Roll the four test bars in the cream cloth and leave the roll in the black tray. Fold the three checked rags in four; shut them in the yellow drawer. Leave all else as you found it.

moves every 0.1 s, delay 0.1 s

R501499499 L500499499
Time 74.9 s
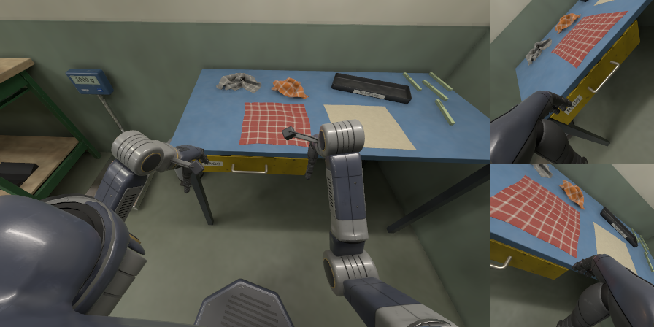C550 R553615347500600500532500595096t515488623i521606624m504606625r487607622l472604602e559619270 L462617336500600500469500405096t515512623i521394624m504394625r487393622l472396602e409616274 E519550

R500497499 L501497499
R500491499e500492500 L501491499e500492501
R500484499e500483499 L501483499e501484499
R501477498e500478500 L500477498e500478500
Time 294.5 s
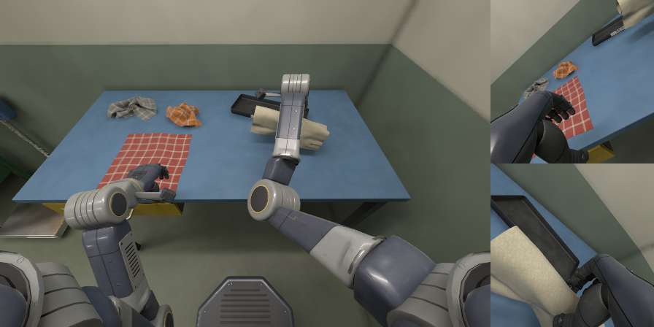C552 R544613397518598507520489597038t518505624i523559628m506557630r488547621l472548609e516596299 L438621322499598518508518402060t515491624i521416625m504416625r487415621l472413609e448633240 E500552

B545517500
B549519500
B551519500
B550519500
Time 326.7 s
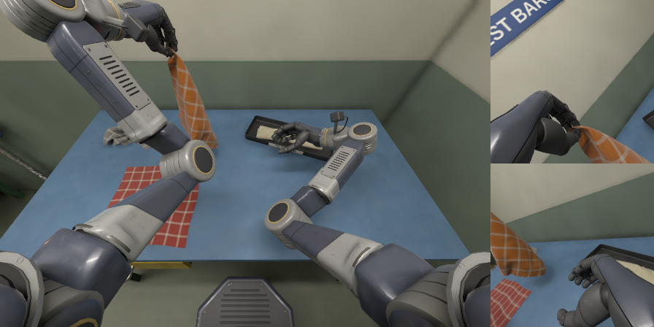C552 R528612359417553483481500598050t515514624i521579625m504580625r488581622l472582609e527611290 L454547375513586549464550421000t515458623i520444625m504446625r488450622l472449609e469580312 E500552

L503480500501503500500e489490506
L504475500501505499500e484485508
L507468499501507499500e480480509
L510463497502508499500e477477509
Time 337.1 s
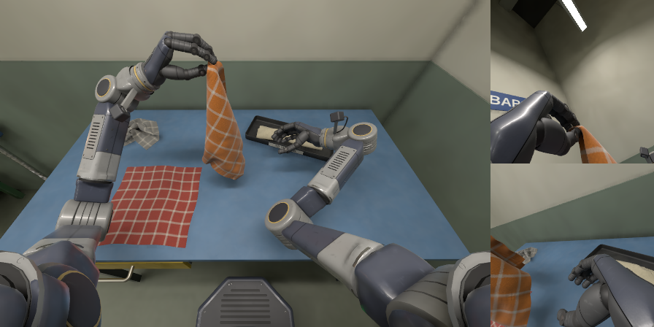C552 R528612359417553483481500598050t515514624i521579625m504580625r488581622l472582609e527611290 L481545352597521510479598498000t515458623i520444625m504446625r488450622l472449609e410604289 E500552

hold
hold
hold
hold
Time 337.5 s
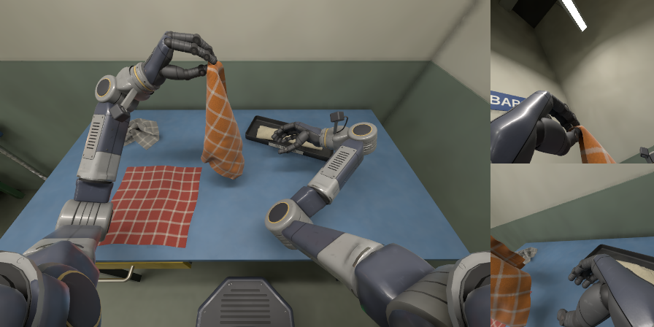C552 R528612359417553483481500598050t515514624i521579625m504580625r488581622l472582609e527611290 L481545352597521510479598498000t515458623i520444625m504446625r488450622l472449609e410604289 E500552

hold
hold
hold
hold
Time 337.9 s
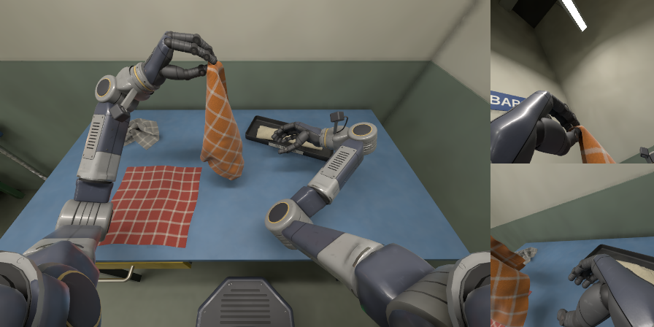C552 R528612359417553483481500598050t515514624i521579625m504580625r488581622l472582609e527611290 L481545352597521510479598498000t515458623i520444625m504446625r488450622l472449609e410604289 E500552

hold
hold
hold
hold
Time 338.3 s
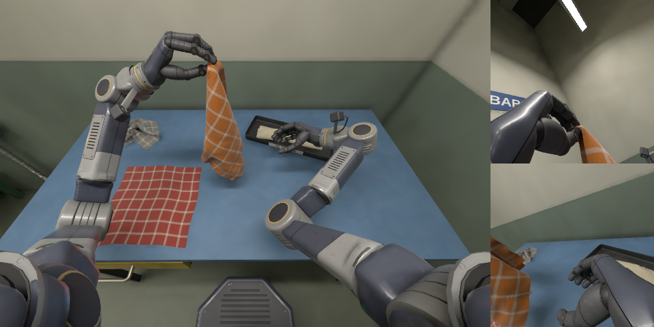C552 R528612359417553483481500598050t515514624i521579625m504580625r488581622l472582609e527611290 L481545352597521510479598498000t515458623i520444625m504446625r488450622l472449609e410604289 E500552

hold
hold
hold
L500499497508501501500
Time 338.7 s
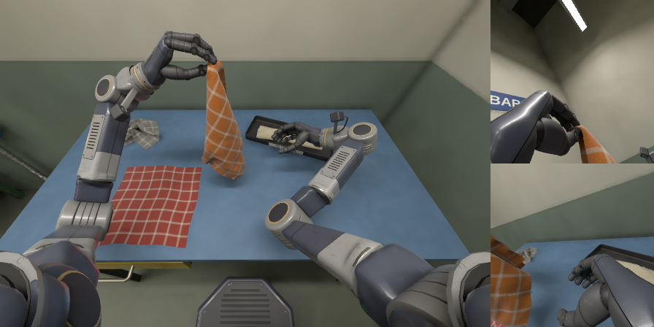C552 R528612359417553483481500598050t515514624i521579625m504580625r488581622l472582609e527611290 L481545352597521510479598498000t515458623i520444625m504446625r488450622l472449609e410604289 E500552

L500498495515502502500
L502498494517502502500
L501499495517502501500
L501499495517503502500
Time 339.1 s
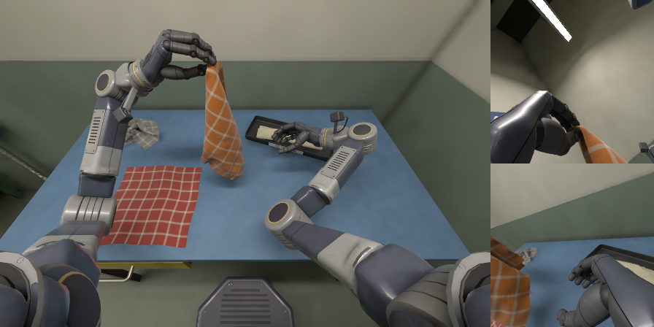C552 R528612359417553483481500598050t515514624i521579625m504580625r488581622l472582609e527611290 L481544350597521512477596519000t515458623i520444625m504446625r488450622l472449609e411603291 E500552

L501498495517503502500e502490510
L501498495517502502500e501490509
L500498494517502502500e502490508
L501499494517502502500e503490509
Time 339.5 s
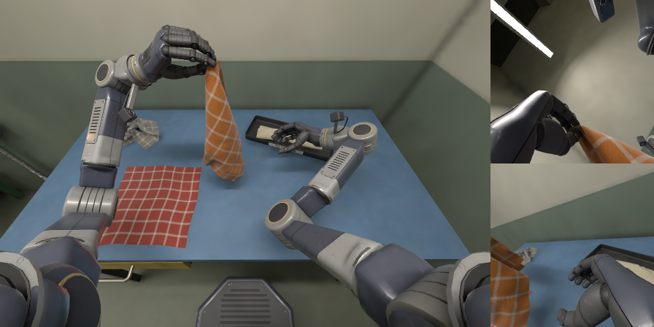C552 R528612359417553483481500598050t515514624i521579625m504580625r488581622l472582609e527611290 L481544349597520514476587544000t515458623i520444625m504446625r488450622l472449609e413599295 E500552

L501499495517502502500
L501499495517503502500
L501498495517503502500
L501499495517502502500
